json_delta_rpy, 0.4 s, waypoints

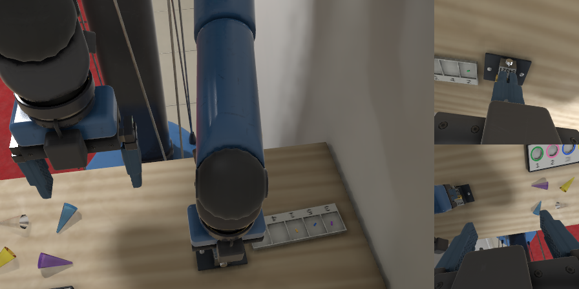R 533 -6 1034, 0 0 -100, 0 -100 0, 94. L 554 150 856, -18 0 -98, 1 -100 0, 2. Camera 842 97 1445, -63 10 -77, 15 99 0

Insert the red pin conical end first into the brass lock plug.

{"right": {"position": {"x": 0.3, "y": 0.1, "z": -0.1}, "rotation": {"roll": 0.0, "pitch": -0.1, "yaw": 0.0}}, "left": {"position": {"x": -3.1, "y": -0.5, "z": -7.4}, "grip": 0.04}}
